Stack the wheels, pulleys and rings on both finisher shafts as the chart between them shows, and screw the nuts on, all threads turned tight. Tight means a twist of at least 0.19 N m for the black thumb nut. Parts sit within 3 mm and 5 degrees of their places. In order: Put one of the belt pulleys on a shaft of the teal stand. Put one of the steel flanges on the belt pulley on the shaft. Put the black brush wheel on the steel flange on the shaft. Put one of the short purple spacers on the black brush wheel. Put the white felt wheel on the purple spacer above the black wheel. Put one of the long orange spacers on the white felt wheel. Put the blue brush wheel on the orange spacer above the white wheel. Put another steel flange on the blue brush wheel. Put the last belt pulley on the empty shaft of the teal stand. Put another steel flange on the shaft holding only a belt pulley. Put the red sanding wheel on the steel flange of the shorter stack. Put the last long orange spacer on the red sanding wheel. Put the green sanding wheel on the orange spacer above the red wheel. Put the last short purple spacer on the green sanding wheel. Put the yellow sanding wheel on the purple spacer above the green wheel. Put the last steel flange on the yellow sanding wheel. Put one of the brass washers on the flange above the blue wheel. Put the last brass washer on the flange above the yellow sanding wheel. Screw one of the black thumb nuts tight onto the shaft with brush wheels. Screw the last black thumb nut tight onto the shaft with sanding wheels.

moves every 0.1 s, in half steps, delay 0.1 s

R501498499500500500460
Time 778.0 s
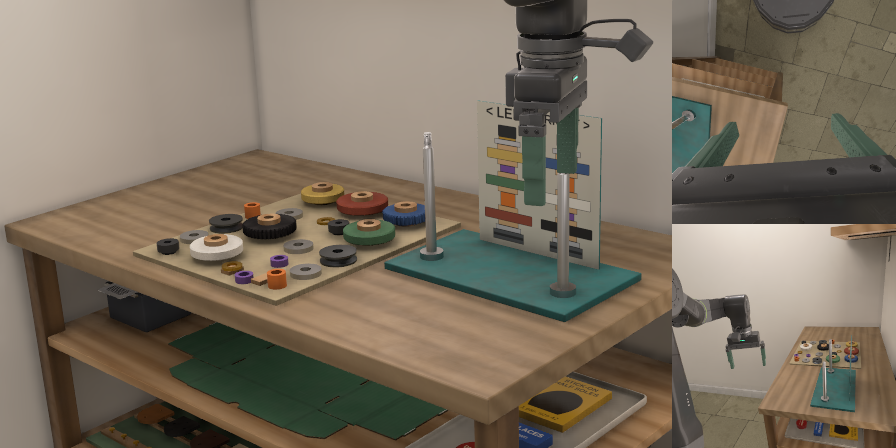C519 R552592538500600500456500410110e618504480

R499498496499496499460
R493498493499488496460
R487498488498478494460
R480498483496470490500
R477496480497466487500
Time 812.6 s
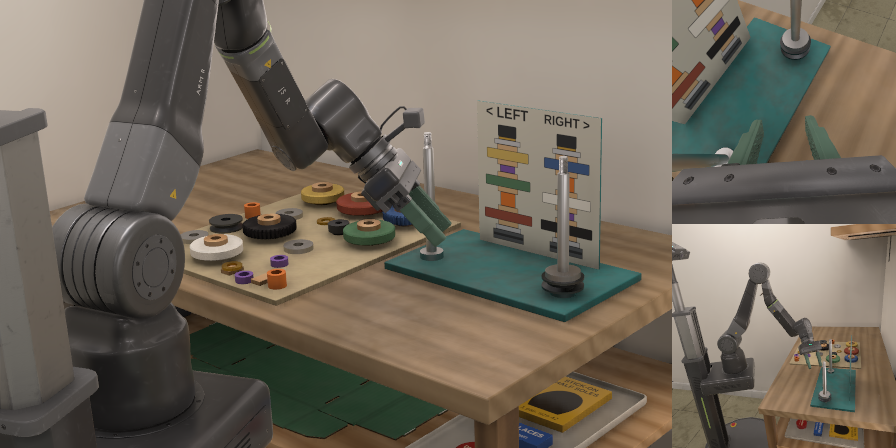C519 R528636631563576487480500402049e460517597

R406498557500486503500
R410496561500486503500
R412498567500488500500
R417498569500488500500
R422498575501486501500
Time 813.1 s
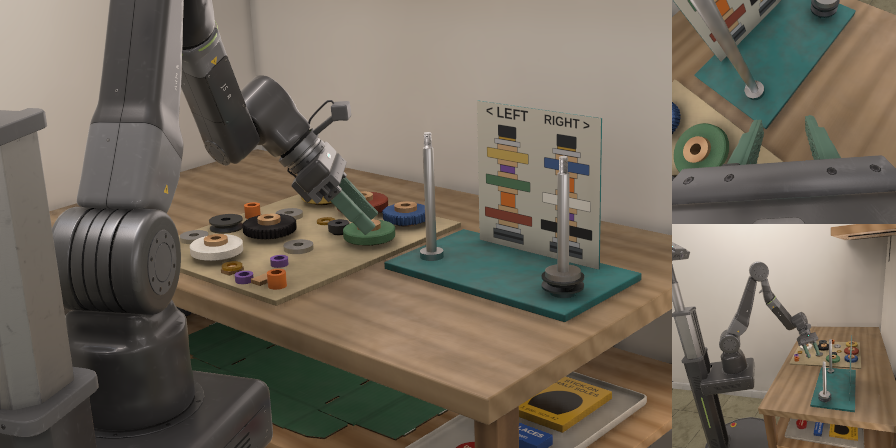C519 R503636647564576494492500400049e445517602

R426496579501486501500
R430498584500486500500
R433498584500488500500
R436500584500488500500
R440500583501488501500
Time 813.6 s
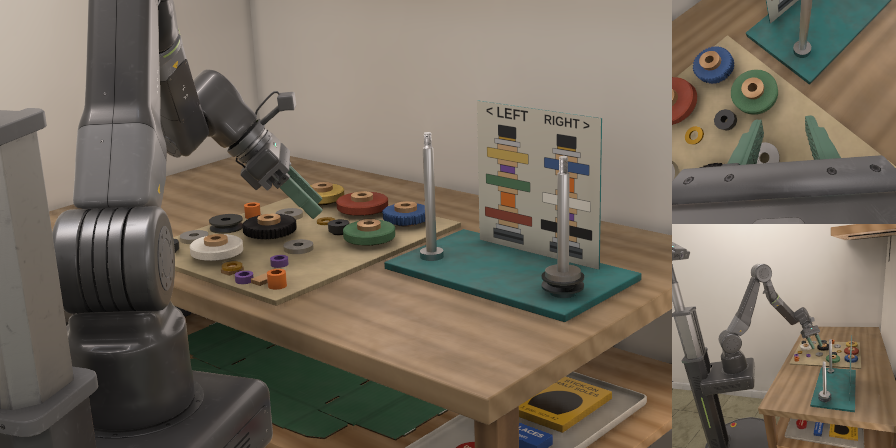C519 R483636668565576502504499400049e434521610

R444504579501488501500
R447508573500488500500
R454516565500490500500
R458522556501492501500
R474530537501494501500
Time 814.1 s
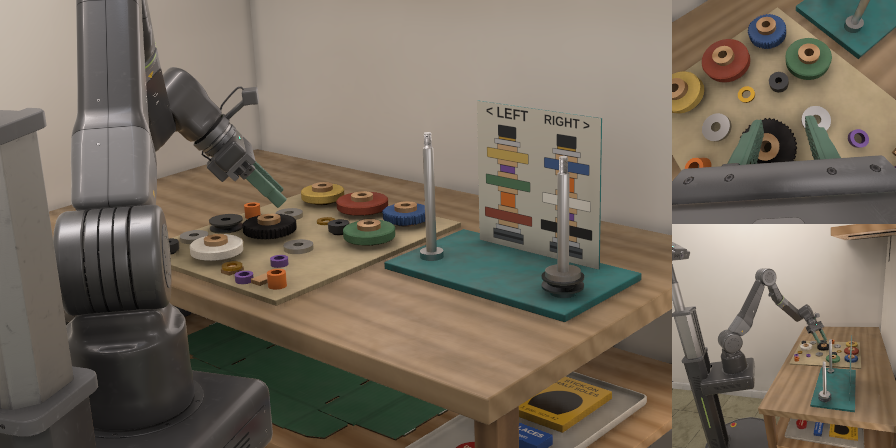C519 R468638689564576509514499401049e426528620

R488532516
R498520504
hold
hold
hold
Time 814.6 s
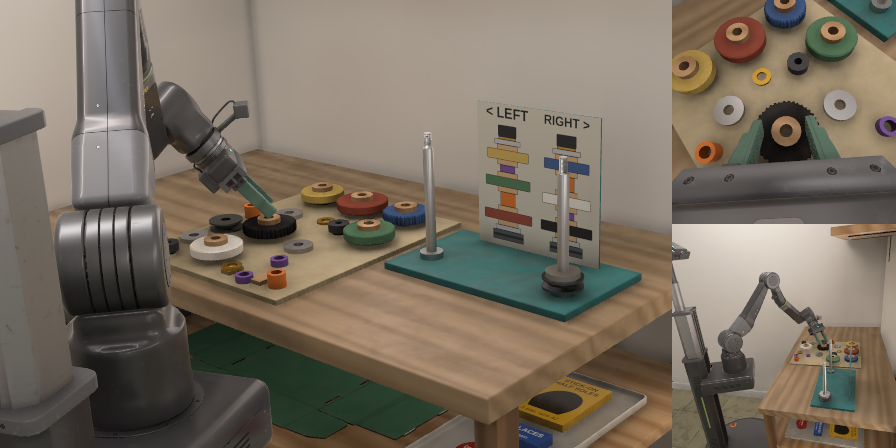C519 R464644695563577511517500401049e424534625

hold
hold
R504498496
hold
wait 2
R503508497
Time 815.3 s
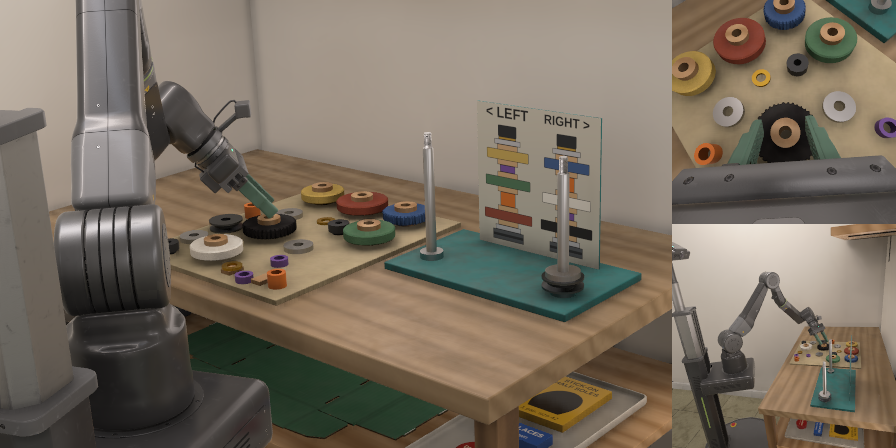C519 R465644694563577511517500401049e424533625

R504514496
R503514497
R500510497501498499478
R500506497
R500502497500500500500
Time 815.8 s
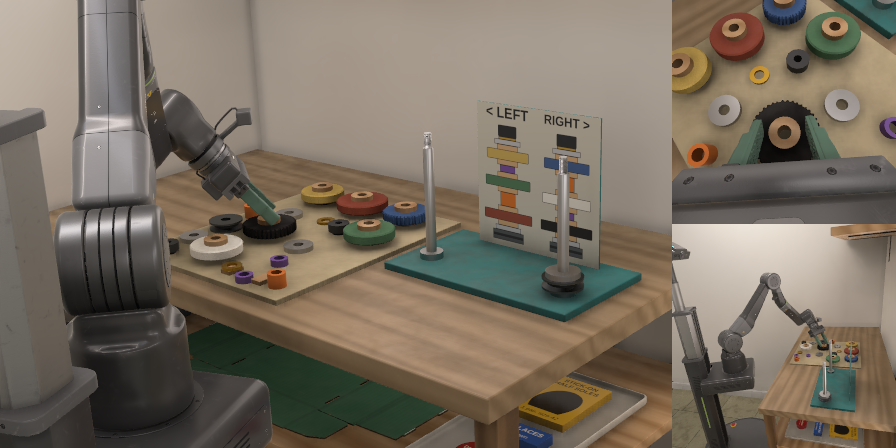C519 R465647694564576511517500402049e424535626

R501500499
hold
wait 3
R502480496
R508460491
R522440470500504500500
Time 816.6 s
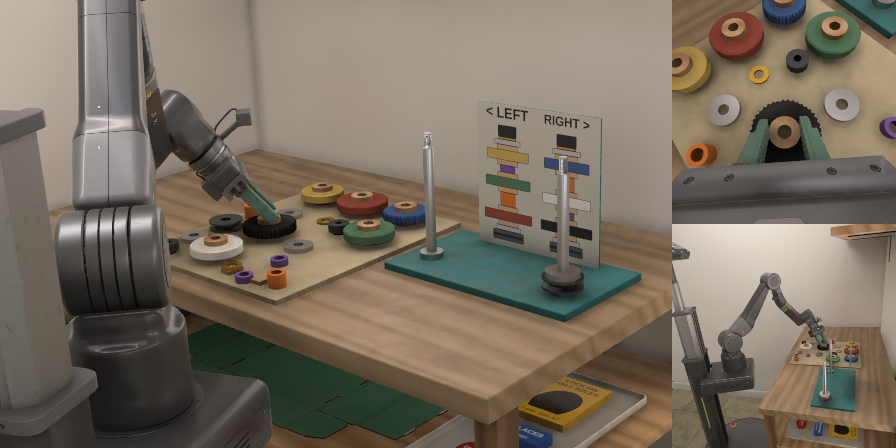C519 R465646694563577511517500401036e424534626

R537432448500508500500
R552434432500510500500
R558444424500510500500
R562454419500510500500
R563458417499512499500
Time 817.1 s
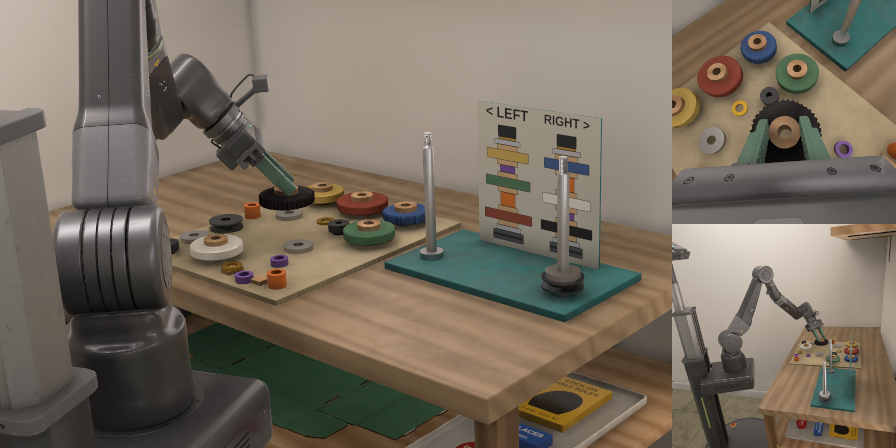C519 R476630681564577507511500401036e430522612

R564460416499512499500
R564464416500512500500
R566464417500512500500
R568464420499512499500
R571464423499512499500
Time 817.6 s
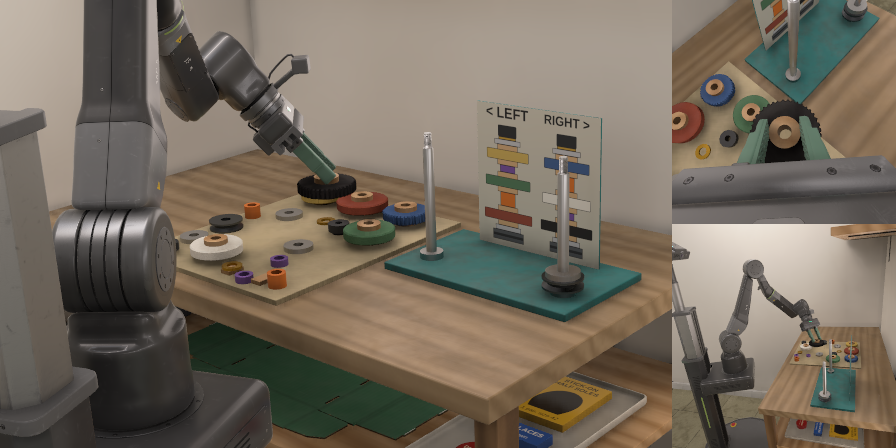C519 R493620659564577500501500400036e437512596

R574464426500512500500
R579464430501512499500
R580464434501512499500
R583464437499512499500
R586464443499512499500
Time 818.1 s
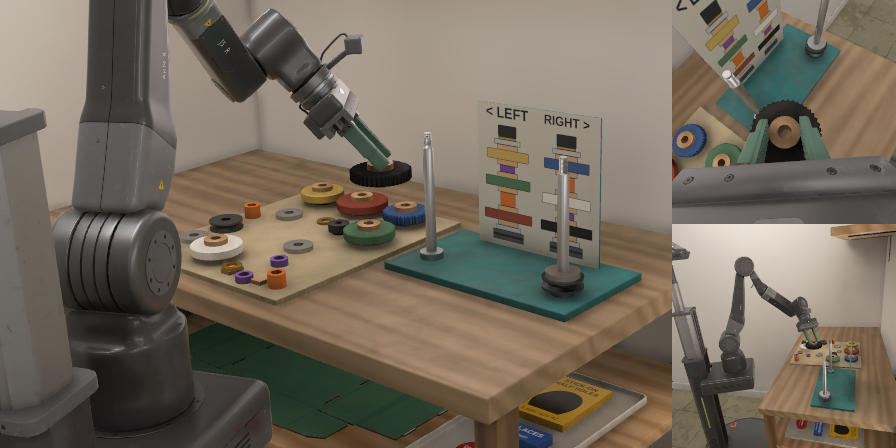C519 R513611641564577494490500401036e444508583

R587464447499512499500
R589464450499512499500
R592464453500512500500
R593464457501512499500
R590466460500510497500
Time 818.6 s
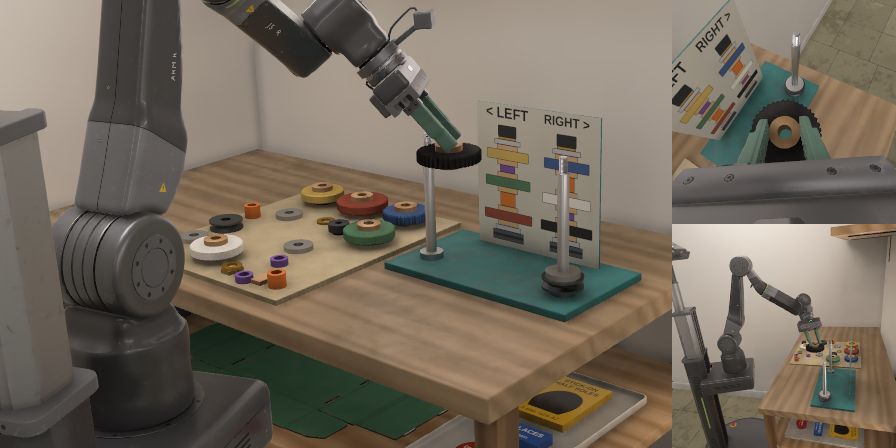C519 R537602627562577486479500402036e451507577

R586470461499510499500
R583472464499510499500
R579476465500510500500
R573484467500510500500
R563492471500508497500
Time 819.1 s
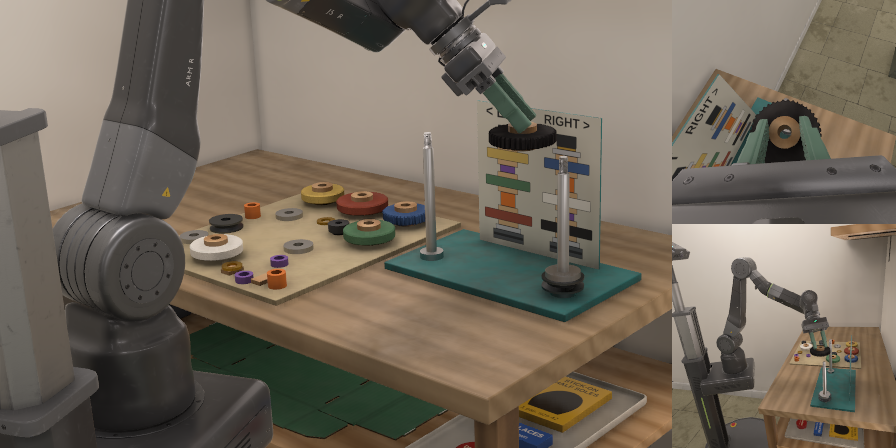C519 R561595617561577480470500405036e460509578

R541506480500504497500
R518514490
R503512497
hold
hold
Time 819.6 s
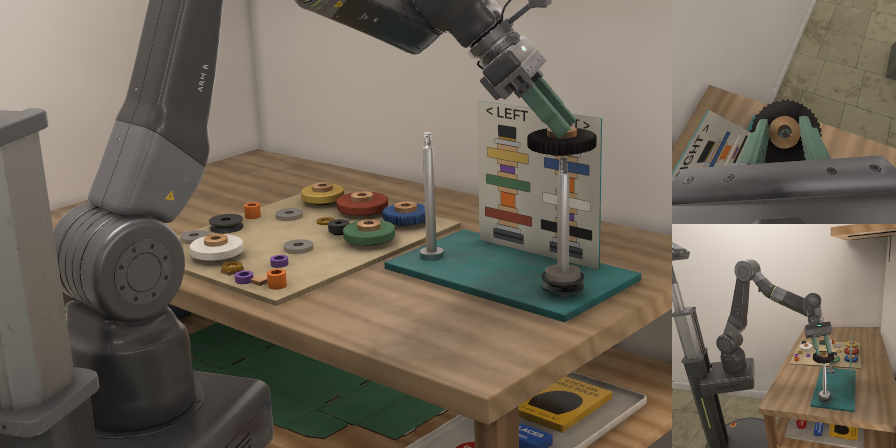C519 R571596613561576478466500406036e467512580

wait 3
R494498500
hold
hold
R497498500
hold
hold
R501500499500502500500
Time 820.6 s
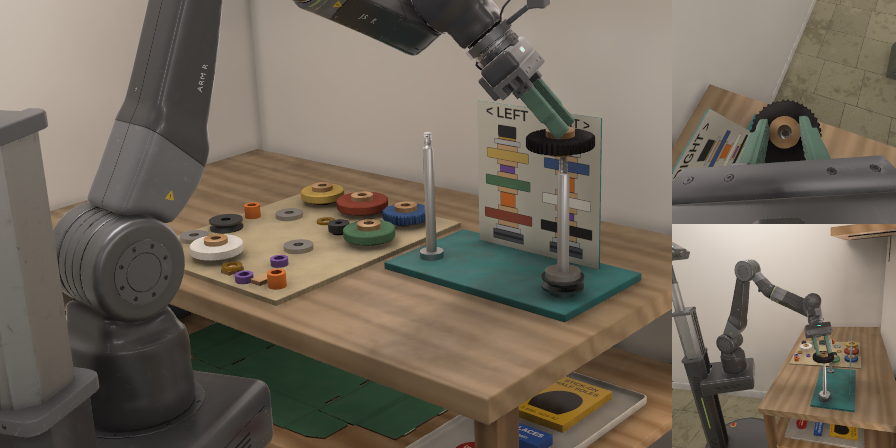C519 R570596613561576478466500406036e466512580

R504504496
R503512497
R499518499
R499520499
R499522499
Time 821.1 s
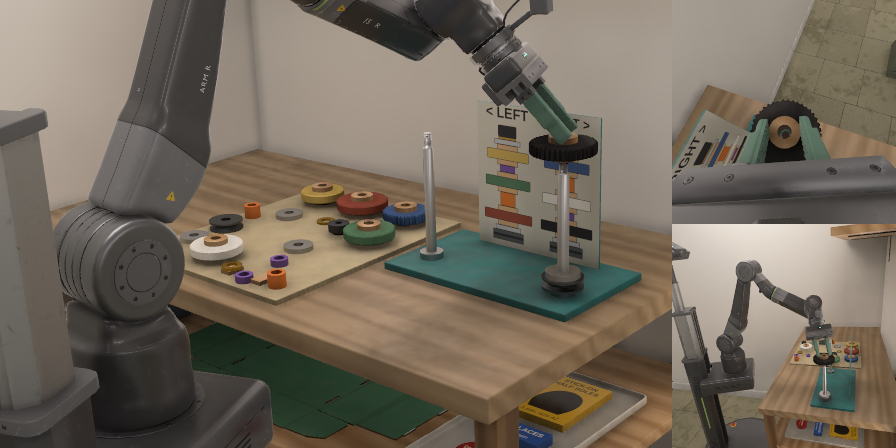C519 R571599613560576478466500406036e468513581

R499524499
R497526500
R496530498
R496536498
R499544499
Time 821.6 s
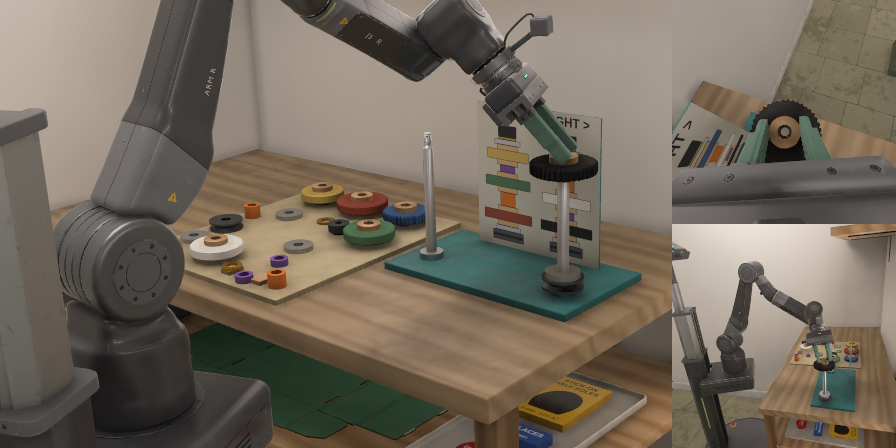C519 R571606613561576478465500406036e470515583

R499550499
R496560498
R497566500
R497570500
R497570500
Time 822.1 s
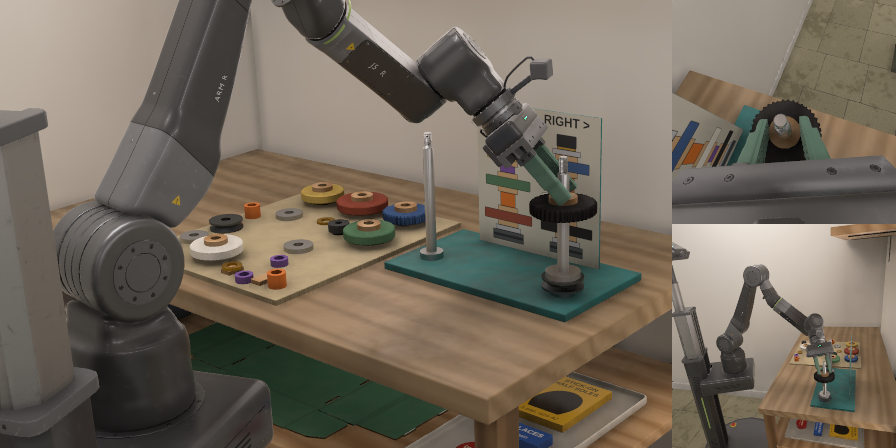C519 R571621613560576477465500406035e477519587

R496560498
R499548499
R497532497
R496520498500500500514
R497508500
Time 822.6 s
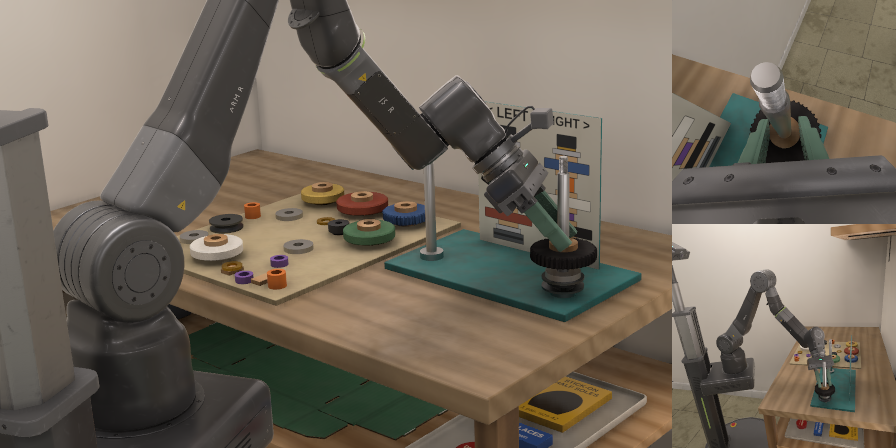C519 R571636613560576478465500406034e484525592

R499504499
hold
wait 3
R497498500
hold
hold
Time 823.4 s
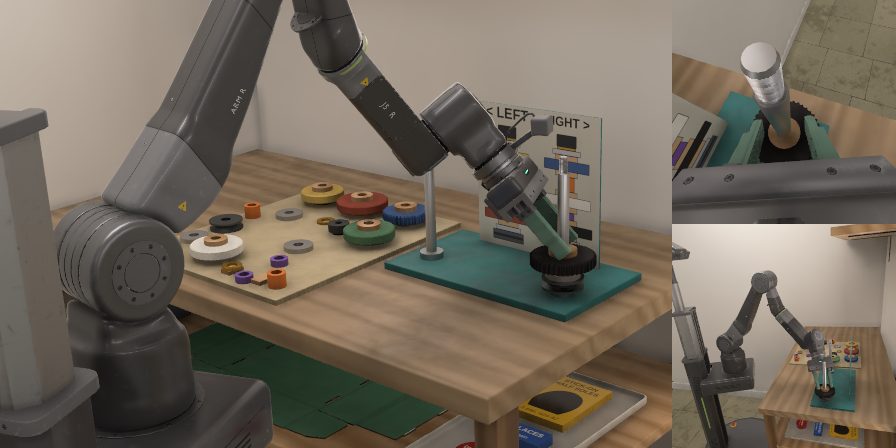C519 R571638613560576478465500406048e485526592

hold
R483486505
R464476511500498500491
R438470523500496500500
R417472533501494501500
R404480540500492500500
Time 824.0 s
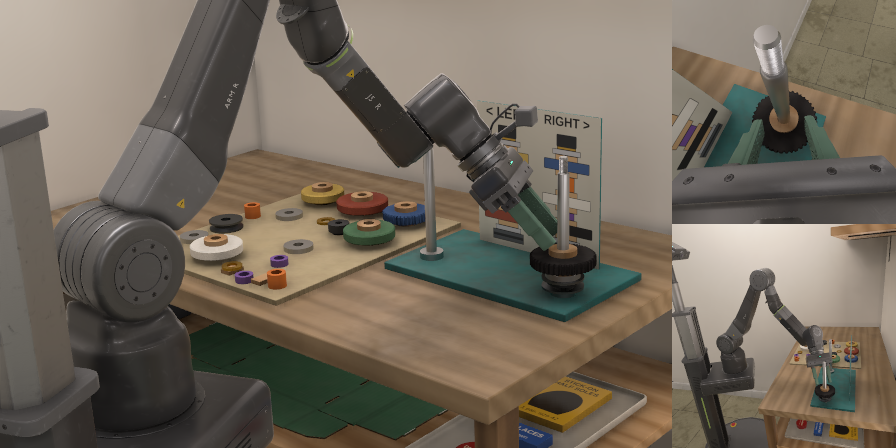C519 R565634615561576478467500406048e479522592

R401490542500490500500
R401498545500488500500
R401502542501488501500
R401508542501488501500
R402510544500488500500
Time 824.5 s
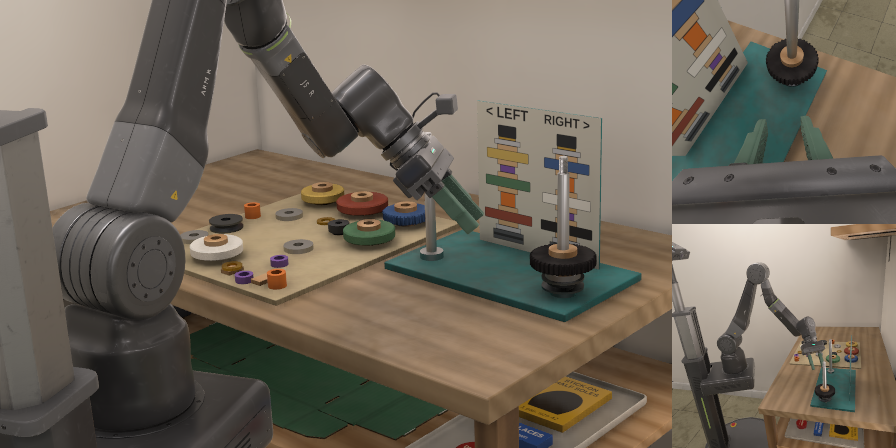C519 R539632627563576484476500403039e464517594

R401512545500488500500
R401512545501488501500
R402510544500488503500
R404510545499488501500
R404512545500488500500
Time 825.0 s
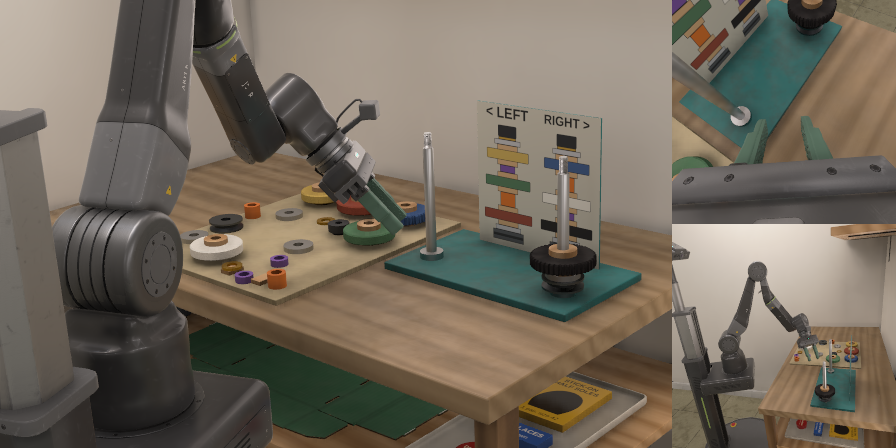C519 R513635639564576492487500401039e451515598

R404514542500488500500
R408514541501488501500
R413516540501488501500
R418518538501490501500
R423520534500490500500
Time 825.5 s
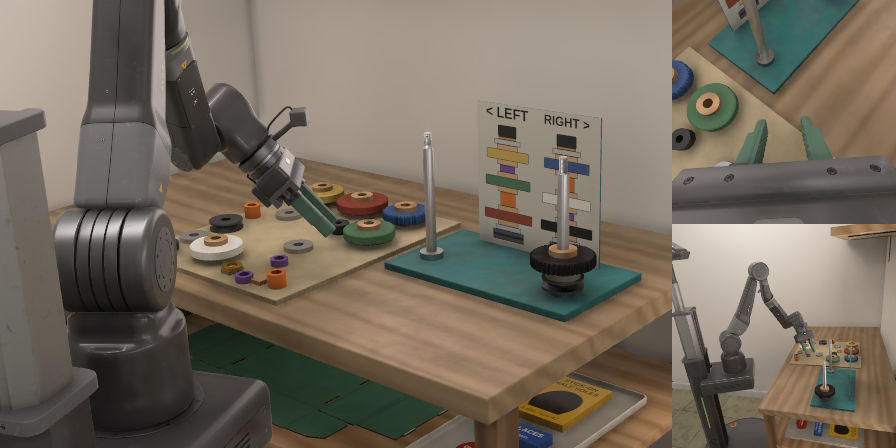C519 R488639651565576499498500400039e437517604

R432526531499490501500
R442530525500492503500
R464534516501496501500
R483534507
R494522502500498500500
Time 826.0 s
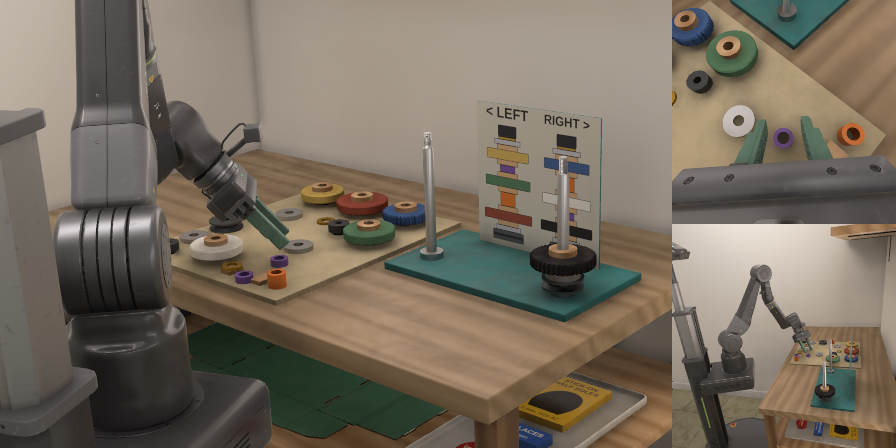C519 R471646658564577503505500400039e428522612

R499506499
hold
R500498497
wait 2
R503500497
hold
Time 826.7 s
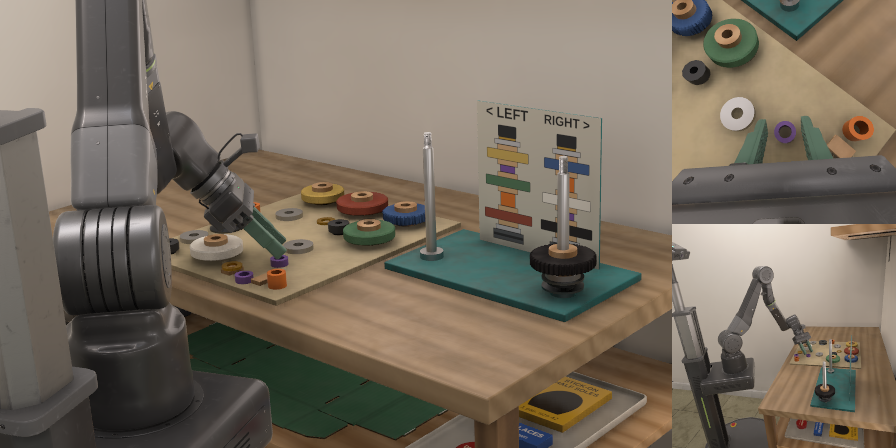C519 R470649659564577504506500400039e428524614

hold
hold
R500508497
R503518497
R503518497
R501512499501500501479
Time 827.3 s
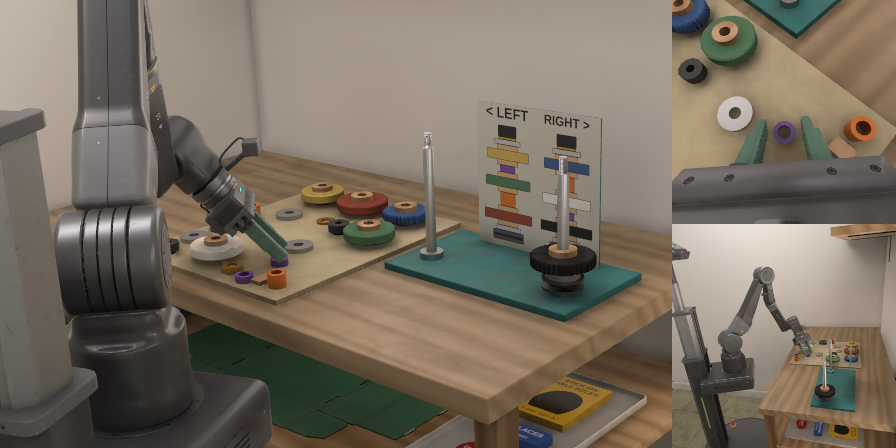C519 R471651659564576504506500400039e428525616

R499506499
R500502497500500500500
hold
hold
hold
